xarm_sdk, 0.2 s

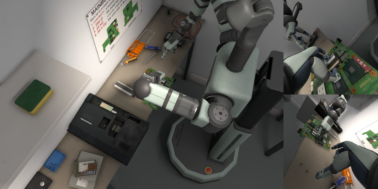R 383 -245 820, 9 15 -98, 55 82 18, 60, tips 12 -10 103, 13 89 104, 5 36 62, -9 34 56. L 376 -86 754, -2 -5 -100, 19 98 -5, 23, tips 14 -15 91, 14 -63 91, 5 -37 58, -9 -35 52. Base. Camera 181 649 1971, 20 -45 -87, -94 -34 -4
right.set_servo_cartesian([383.2, -245.3, 820.0, 169.7, -0.4, 146.0])
right.set_gripper_position(636)
right.move_thumb(12.3, -10.4, 102.9)
right.move_index(13.1, 88.7, 103.8)
right.move_middle(5.1, 36.4, 62.2)
right.move_ring(-8.5, 34.1, 55.6)
left.set_servo_cartesian([375.9, -85.5, 754.3, -177.0, -0.3, 169.0])
left.set_gripper_position(240)
left.move_thumb(13.8, -14.6, 90.6)
left.move_index(13.5, -63.2, 91.0)
left.move_middle(5.0, -36.6, 58.0)
left.move_ring(-8.6, -34.8, 51.7)
base.move(0.0, 0.0, 0.0)

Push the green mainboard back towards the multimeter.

right.set_servo_cartesian([383.2, -245.3, 819.7, 169.8, -0.4, 146.0])
right.set_gripper_position(644)
right.move_thumb(12.2, -10.9, 103.9)
right.move_middle(5.0, 35.6, 61.7)
right.move_ring(-8.5, 34.2, 55.0)
left.set_servo_cartesian([369.6, -96.0, 753.6, -177.0, -0.4, 170.5])
left.set_gripper_position(83)
left.move_thumb(14.2, -18.7, 90.4)
left.move_index(13.7, -60.3, 90.0)
left.move_middle(5.0, -36.6, 57.9)
left.move_ring(-8.6, -34.8, 51.6)
base.move(0.1, 0.2, 0.0)
